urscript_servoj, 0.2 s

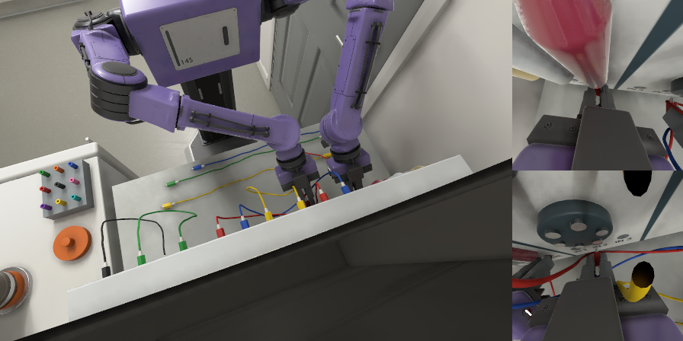R joints 111 -4 62 77 58 61 -97, 604 119 117, 65 15 -75, -2 -98 -21, 12. L joints 140 18 17 104 71 33 -111, 628 249 113, 64 14 -76, -3 -98 -20, 12. Torso joints 735. Base. Camera 717 -68 776, -34 13 -93, 34 94 0
servoj([1.9406, -0.0683, 1.0777, 1.3481, 1.0186, 1.0626, -1.6986]) # right
rq_move(222) # right
servoj([2.4480, 0.3146, 0.2961, 1.8141, 1.2420, 0.5698, -1.9333]) # left
rq_move(222) # left
set_torso([0.735])
set_base([0.000, 0.000, 0.0000])

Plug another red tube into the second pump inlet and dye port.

servoj([1.9892, -0.0493, 1.1035, 1.3774, 1.0516, 1.0934, -1.7296]) # right
rq_move(248) # right
servoj([2.4697, 0.3205, 0.2943, 1.8395, 1.2247, 0.5758, -1.9175]) # left
rq_move(248) # left
set_base([0.000, 0.000, -0.0015])
